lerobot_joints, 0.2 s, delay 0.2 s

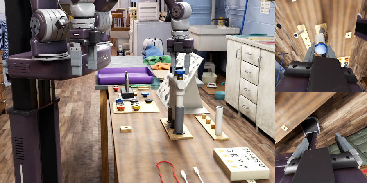R joints 29 -19 29 134 0 36 -28, 231 -284 321, 0 0 -100, 0 -100 0, 94. L joints -14 36 -2 111 0 35 -73, 446 89 260, 2 0 -100, -100 -4 -2, 40. Torso joints 820. Base. Camera 759 -1335 527, -31 92 -23, 95 32 0
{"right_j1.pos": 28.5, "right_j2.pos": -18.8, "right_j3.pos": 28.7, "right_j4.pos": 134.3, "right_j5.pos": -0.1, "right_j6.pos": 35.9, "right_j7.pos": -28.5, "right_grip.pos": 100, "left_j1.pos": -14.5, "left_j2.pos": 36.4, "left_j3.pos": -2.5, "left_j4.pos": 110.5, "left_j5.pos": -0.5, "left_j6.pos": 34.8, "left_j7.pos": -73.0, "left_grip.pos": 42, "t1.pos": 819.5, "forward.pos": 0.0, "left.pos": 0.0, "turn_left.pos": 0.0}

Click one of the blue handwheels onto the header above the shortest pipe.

{"right_j1.pos": 28.5, "right_j2.pos": -19.0, "right_j3.pos": 28.4, "right_j4.pos": 134.3, "right_j5.pos": -0.1, "right_j6.pos": 36.3, "right_j7.pos": -28.5, "right_grip.pos": 100, "left_j1.pos": -14.7, "left_j2.pos": 35.8, "left_j3.pos": -2.2, "left_j4.pos": 111.2, "left_j5.pos": -0.5, "left_j6.pos": 34.5, "left_j7.pos": -72.8, "left_grip.pos": 61, "t1.pos": 818.2, "forward.pos": -0.2, "left.pos": -0.1, "turn_left.pos": 0.0}
